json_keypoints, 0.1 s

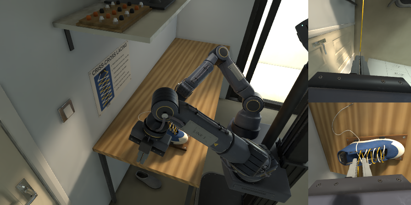R 523 -48 202, 35 -3 -94, -93 7 -35, 13. L 502 475 499, 26 16 -95, -96 10 -25, 2. Base. Camera 363 818 1047, 21 -73 -65, -96 -28 0
{"right": {"points": [480.4, -44.9, 314.2, 537.9, -49.4, 207.8, 507.5, -47.0, 196.2]}, "left": {"points": [471.0, 455.4, 613.0, 491.6, 476.0, 496.1, 513.1, 473.8, 501.6]}, "base": [0.0, 0.0, 0.000]}

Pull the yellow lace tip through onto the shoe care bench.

{"right": {"points": [480.3, -44.4, 314.7, 537.9, -48.9, 208.2, 507.4, -46.5, 196.7]}, "left": {"points": [470.9, 455.2, 613.1, 491.1, 475.9, 496.1, 513.3, 473.6, 501.8]}}
